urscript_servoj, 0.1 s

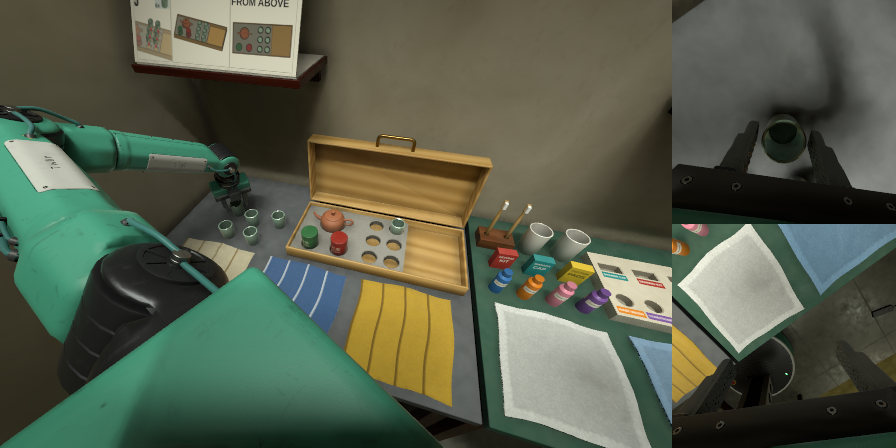R joints 107 60 -93 113 -77 98 -126, 512 -300 306, 0 0 -100, 0 -100 0, 110. L joints 46 100 -78 93 -100 54 -104, 363 758 39, 6 23 -97, 96 -27 -1, 54. Torso joints 636. Base. Head 43 46. Camera 111 56 630, 51 47 -72, 68 -73 0
servoj([1.8679, 1.0420, -1.6186, 1.9720, -1.3495, 1.7042, -2.2001]) # right
rq_move(0) # right
servoj([0.8090, 1.7401, -1.3644, 1.6258, -1.7485, 0.9473, -1.8211]) # left
rq_move(129) # left
set_torso([0.636])
set_base([0.000, 0.000, 0.0000])
set_head([0.7491, 0.8009])

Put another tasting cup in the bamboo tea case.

servoj([0.8099, 1.7423, -1.3658, 1.6245, -1.7375, 0.9413, -1.8285]) # left
rq_move(136) # left
set_base([0.000, 0.000, 0.0002])
